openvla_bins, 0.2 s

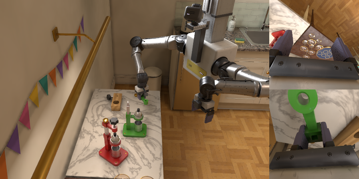R 54 57 1923, 0 82 58, -89 26 -37, 32. L 342 125 1266, 0 82 57, 44 51 -74, 94. Base. Camera 2057, 0 -82 -57

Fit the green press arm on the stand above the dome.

116 120 87 128 96 106 0 128 128 128 128 128 128 255 128 128 128
